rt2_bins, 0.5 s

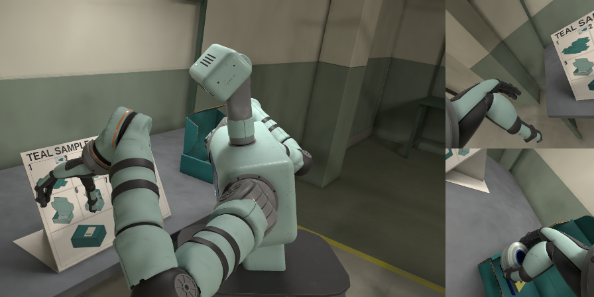R 56 -556 914, 0 0 -100, 98 -22 0, 49, tips 13 10 105, 18 71 105, 3 72 105. L 438 221 1052, 5 -15 -99, -99 10 -6, 75, tips 13 5 104, 18 -83 106, 3 -83 106. Base. Camera 284 960 1441, -15 -93 -32, -98 12 14

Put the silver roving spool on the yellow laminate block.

0 138 75 119 128 127 78 146 128 128 128 128 128 128 128 128 128 129 127 128 128 128 128 18 128 128 128 128 128 128 128 128 128 128 128 128
